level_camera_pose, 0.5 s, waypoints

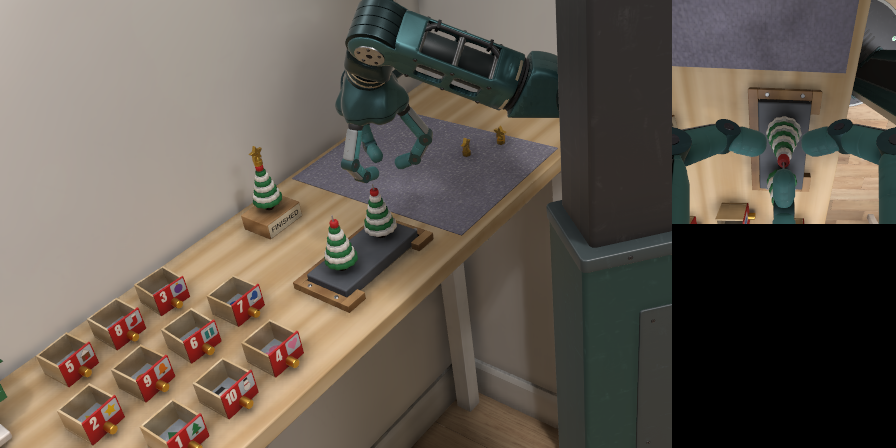R -40 624 1051, 1 100 2, 35 1 -94, 32, tips 0 -24 136, 21 12 136, -21 12 137. Base. Camera 1592, -10 55 83, 99 17 0
R490656513501600502535501406032t500500500i500500500m500500500 B500500500

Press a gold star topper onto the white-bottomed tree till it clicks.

R506661533508600502475504403032
